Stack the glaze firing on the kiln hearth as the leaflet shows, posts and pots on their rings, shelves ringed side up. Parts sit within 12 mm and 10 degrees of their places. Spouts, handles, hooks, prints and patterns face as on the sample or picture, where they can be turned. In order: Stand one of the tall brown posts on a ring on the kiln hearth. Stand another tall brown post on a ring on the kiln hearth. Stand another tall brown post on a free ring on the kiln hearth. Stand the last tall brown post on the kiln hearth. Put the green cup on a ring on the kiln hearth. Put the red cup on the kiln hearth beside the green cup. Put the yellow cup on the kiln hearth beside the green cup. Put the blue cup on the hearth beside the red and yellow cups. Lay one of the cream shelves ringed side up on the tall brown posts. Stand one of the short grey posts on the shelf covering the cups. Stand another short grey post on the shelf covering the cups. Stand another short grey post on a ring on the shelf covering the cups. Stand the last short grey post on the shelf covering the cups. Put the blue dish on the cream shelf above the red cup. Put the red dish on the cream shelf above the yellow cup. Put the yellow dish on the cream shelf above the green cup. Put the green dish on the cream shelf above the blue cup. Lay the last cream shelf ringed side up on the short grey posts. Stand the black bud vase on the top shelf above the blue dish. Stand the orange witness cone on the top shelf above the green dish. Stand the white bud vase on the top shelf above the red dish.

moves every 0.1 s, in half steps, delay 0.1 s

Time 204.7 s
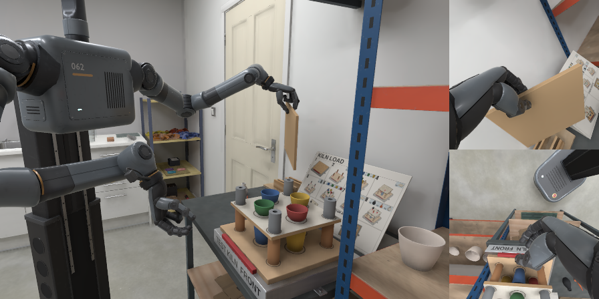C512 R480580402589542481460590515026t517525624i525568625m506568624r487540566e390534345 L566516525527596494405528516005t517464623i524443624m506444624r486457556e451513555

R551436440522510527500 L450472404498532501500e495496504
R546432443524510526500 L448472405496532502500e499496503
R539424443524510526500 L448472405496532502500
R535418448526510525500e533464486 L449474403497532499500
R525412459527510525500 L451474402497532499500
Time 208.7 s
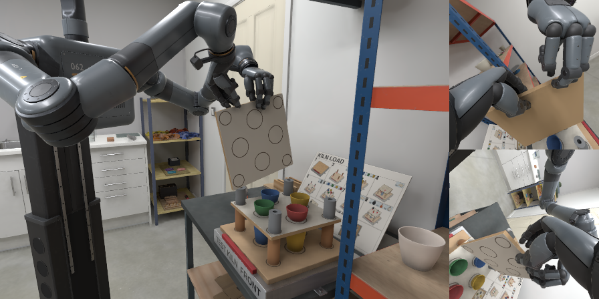C512 R507506432552582525451505587019t517531623i525566624m506567624r487540566e433506355 L524508442508596473455527585005t516464623i524443624m506443625r486457556e469510544

R513524509t501511497i500495499m500495499r500500498
R513528509t500501500i500496500m500497500r500500499
R511522508t499500501i500496500m500496501r500500501
R507514505t499493502i500502501m500497501r500500501
Rm500496500r500500501
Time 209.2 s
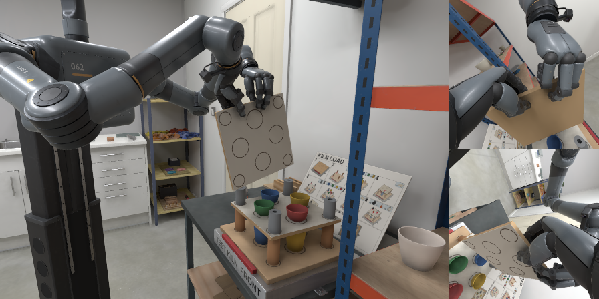C512 R511512434552582525451505587013t517533623i525562624m506562625r487540567e434508358 L524508442508596473455527585005t516464623i524443624m506443625r486457556e469510544

Rm500495500
Rt501508498i500496499m500497499
Rt502521493i499489497m500492496r500500497
Rt504532487i499483494m500487493 Lt505469485i499516493m500515492
Rt504529487i499486495m500485492r500500497
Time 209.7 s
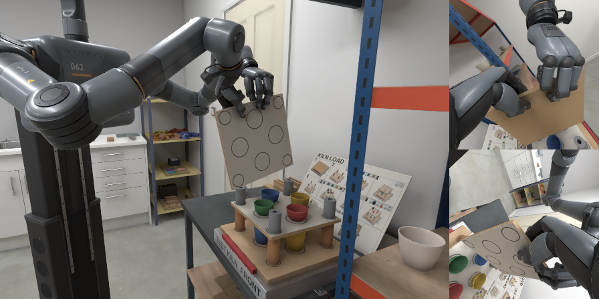C512 R511512434552582525451505587005t517537622i525559624m506559624r487540565e434508358 L524508442508596473455527585005t516464623i524443624m506443625r486457556e469510544

Ri499486494r500500497
Ri499485494m500484492r500500497
R496498500498500501500r500500497 L496492502498500501500
R498494501493500512500r500500497 L499496503493502512500
R498488501485502525500 L504500503485502525500
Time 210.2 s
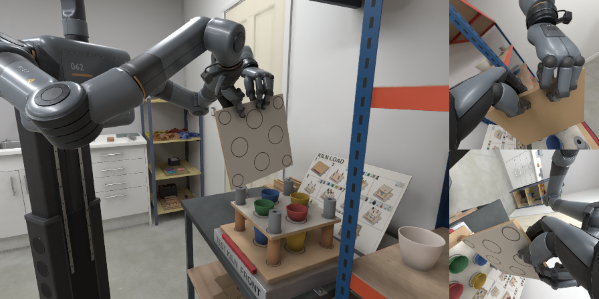C512 R511512433549584523451505587005t517538622i525559624m506559624r487540560e435506359 L524508442504596471455527585005t516464623i524443624m506443625r486457556e469511543

R502484504483502528500r500501497 L507504505483502530500
R504486503482502531500 L505506506482502531500
R502486504482502531500 L503506505482502531500
R502484504483504530500r500501499 L502506504483500530500
R502484504483504528500 L499506503483500530500
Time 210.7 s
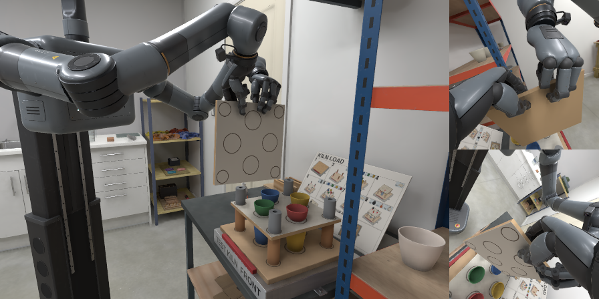C512 R511509434522597507451505587005t517538622i525559624m506559624r487541557e444492369 L525511442476587456448526581005t516464623i524443624m506443624r486457556e468516540

R501486502483502526500e526442545 L496512500483502528500t504476490i499512495m500511494
R501490502490500516500e512458525 L496508500488502517500t501491497i500504498m500504498
Lt500501500i500499500m500499500
R497494499500502500500 Lt500501500i500499500m500499500
Lt500502500i500499500m500499500
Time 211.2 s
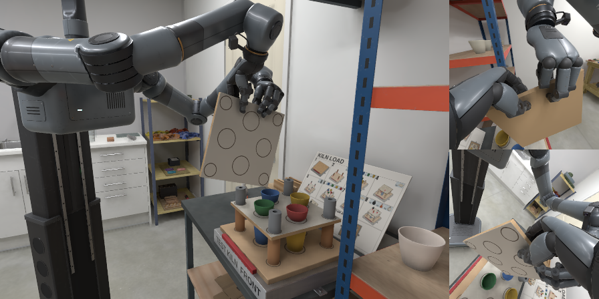C512 R511508434508600499451505587005t517538622i525559624m506559624r487542557e448485375 L525512442465579450445526579009t516467623i525441625m506441625r486457556e467520538

Lt501502500i500498500m500498500
Lt501505500i501495500m500494500r500501502
Lt501510500i501488500m500488500r500501505
Lt500511500i501488500m500488500r500501505
Li501492500r500501505
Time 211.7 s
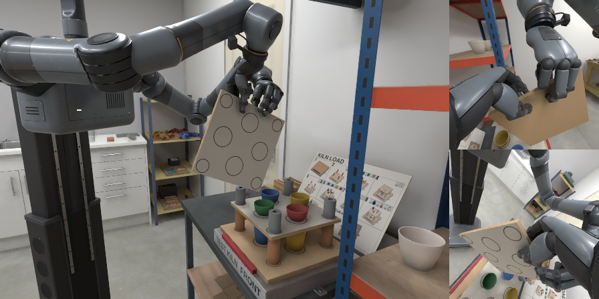C512 R511508434508600499451505587005t517538622i525559624m506558624r487542557e448485375 L525512442465579450445526579028t517475623i526430625m506431625r487458560e467520538

Lr500501505
Lr500501505
hold
L497498499
L500496500
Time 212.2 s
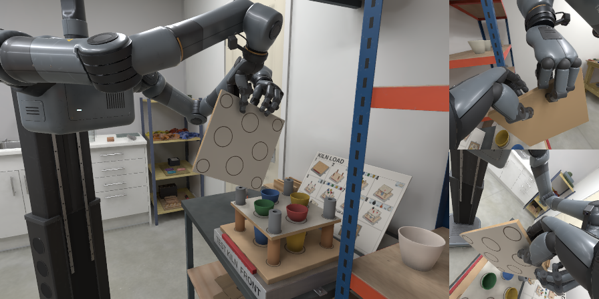C512 R511508434508600499451505587005t517537622i525559624m506558624r487542557e448485375 L525512442465579450445526579036t516479623i526427625m506427625r487459566e468520538

L505486506
L511474510
L517462512
L519458511
L511472508
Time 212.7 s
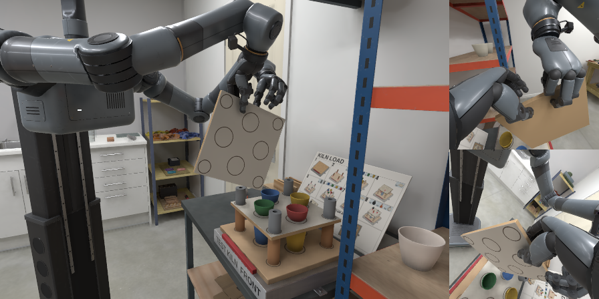C512 R511508434509600499451505587005t517537622i525559624m506558624r487542557e448485375 L529505444465579450445526579036t516479623i526427625m506427625r487459566e471516537

L502490504
hold
hold
L496498500
hold
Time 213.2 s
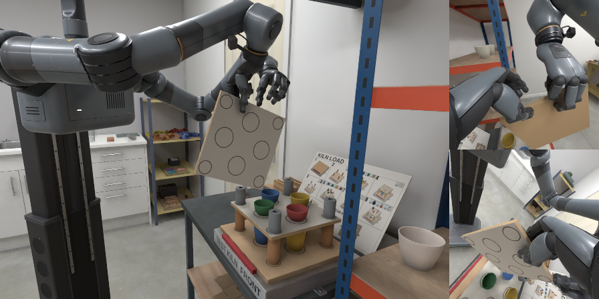C512 R511508434509600499451505587005t517537622i525559624m506558624r487542557e448485375 L530504444465579450445526579036t516479623i526427625m506427625r487459566e472515537

hold
L496500500
hold
L496498500
hold
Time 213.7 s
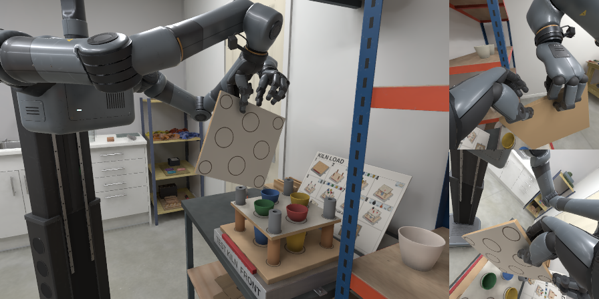C512 R511508434509600499451505587005t517537622i525559624m506558624r487542557e448485375 L529504444465579450445526579036t516479623i526427625m506427625r487459566e472516537

hold
L496478506
L496462515502500499500
L496470529504500498500
R496492500499498498500 L493488541507500497500
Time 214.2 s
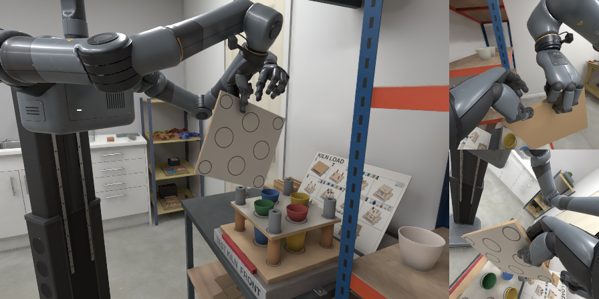C512 R511508434508600499451505587005t517537622i525559624m506558624r487542557e448485375 L529499448465580451445525580036t516479623i526427625m506427625r487459566e472513538

R497486490494494496500e501478497 L493508554508500494500
R499480479488490494500e502458495 L492524566510500493500
R501478464482484491500 L492538577514500491500
R499474452479480488500e497460490 L492548581515500490500
R499476443478476486500e491460477 L492554581515500490500e479510517
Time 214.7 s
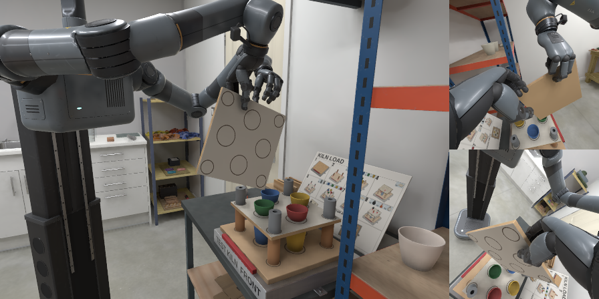C512 R512505426516598488442519579005t517537622i525559624m506558624r487542557e447477373 L529507467472587460446521582036t516479623i526427625m506427625r487459566e463513547

R497480439476474483500e487458468 L493554579515500490500e452508530
R494484436477474480500e482462458 L491558579515500489500
R488486437477476480500e478462453 L491562578515500489500
R481486438479476479500e470464446 L492564572515500490500
R474486441481474478500e462474439 L494570567517500490500
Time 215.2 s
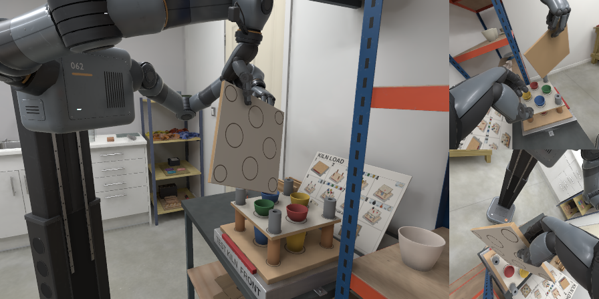C512 R511502408537589475431545557005t518537623i525559624m506558624r487542557e441467361 L528525489481594472448515584036t516479623i526427625m506427625r487459566e450517554

R461488450481474478500e458490436 L494580556517500490500
R446490462482476477500e449494431 L493586546515500490500
R433492481483476475500e447492436 L494592534515498490500
R428494501485474474500 L493596528515498490500
R429498523485474474500 L492596521515500489500
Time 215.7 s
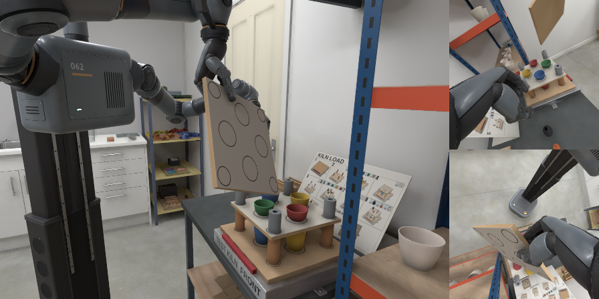C512 R498501399562574474433567531006t517536623i525559624m506558624r487542557e428466344 L528550501490598486448507585036t516479623i526427625m506427625r487459566e439522555

R438502537486476471500 L494598516515500489500
R452508547490476469500 L499598512515500490500
R468514553491474471500 L499594507515500490500
R489520556492474470500 L497582504512498492500
R506524555493474468500t502530485m500485492r500501500 L496566502508498494500
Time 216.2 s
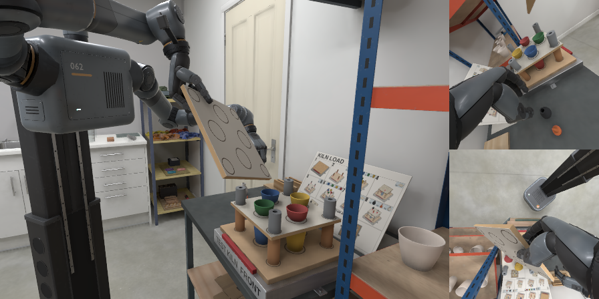C512 R489505412583553485447585509006t518536623i525559624m506558624r487542557e426468341 L527576504498600499449500586036t516479623i526427625m506427625r487459566e433527553

R517528549495476467500e517532512 L498536501
R525530543497476466500
R532534535499474465500
R535538527499474465500
R537542518501474466500 L497498499
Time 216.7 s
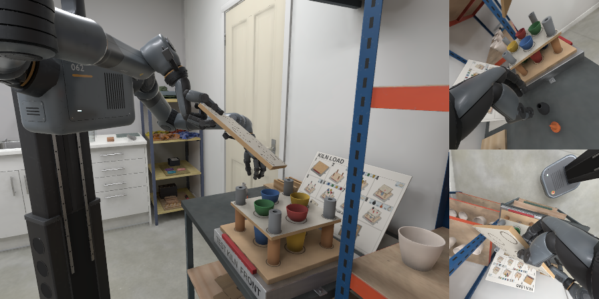C512 R498515424596528505472596496006t517536623i525559624m506559624r486543557e429477343 L527581505500600500448500586036t516479623i526427625m506427625r487459566e433528553

R538544510503474465500
R539548503505474464500
R539550497508474465500
R535550490508474465500
R535552485510474464500
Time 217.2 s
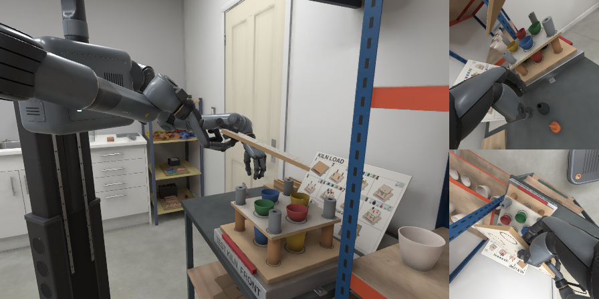C512 R509529426596501529499600498007t517536623i525559624m506560624r486543557e422491338 L527581504500600500448500586036t516479623i526427625m506427625r487459566e433529553

R533554482512474465500
R532554478512474465500
R529552477515476466500
R528554475514476469500
R528556471511474477500
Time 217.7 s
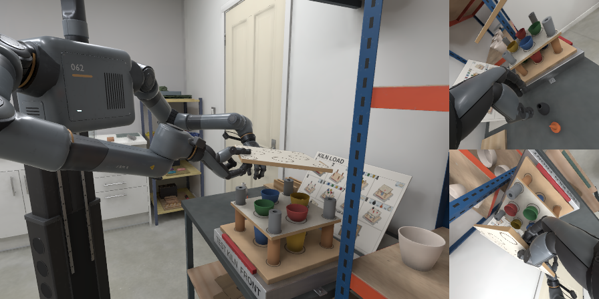C512 R518544421583474550524596511007t517536623i525559624m506560624r486543557e408514338 L527581504500600500448500586036t516479623i526427625m506427625r487459566e433529553

R528558466508472485500
R528558466505472491500
R527554467504474494500
R521540474504478494500
R514528482506484495500
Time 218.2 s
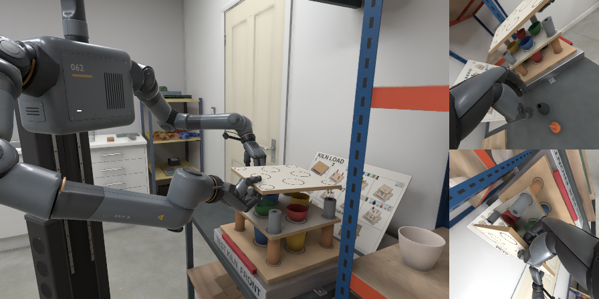C512 R525560413566470569524595519007t516536623i525559624m506560624r486543557e404529347 L528581504500600500448500586036t516479623i526427625m506427625r487459566e433529553

R505510493506492495500
R500498500t504529486
hold
hold
R498492501506500495500
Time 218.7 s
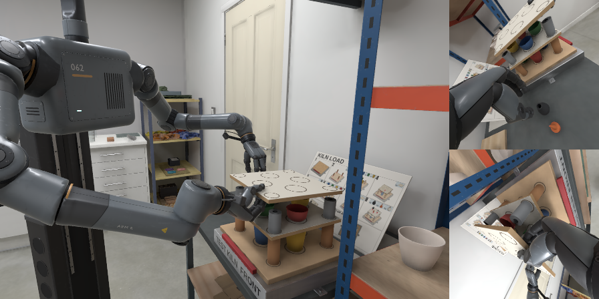C512 R525562412564469571523595520007t517536623i525559624m506560624r486543557e405530349 L527581504500600500448500586036t516479623i526427625m506427625r487459566e433529553

R498492501508500494500
hold
R496492502505500493500
R496492502505500493500
hold
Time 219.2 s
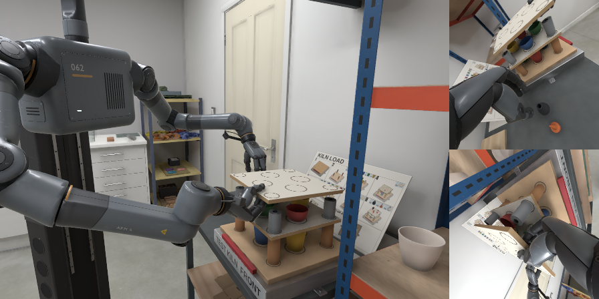C512 R525562412563468570524595522007t517536623i525559624m506560624r486543557e405531349 L527581504500600500448500586036t516479623i526427625m506427625r487459566e433529553

R499494503506500495500
hold
L498498501
L498498501
L498498501
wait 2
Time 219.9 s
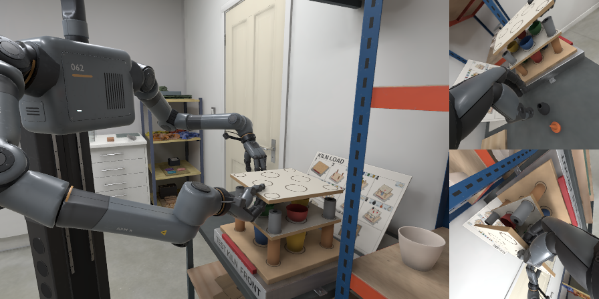C512 R526562412563467570525594522007t517536623i525559624m506560624r486543557e405532350 L528581504500600500448500586036t516479623i526427625m506427625r487459566e433529553

R503504501508496494500
R508514498509494491500
R509522496507494492500
R506526495501494497500t503523490i499489496m500487495
R502518499498498501500t501508498i500496499m500496499
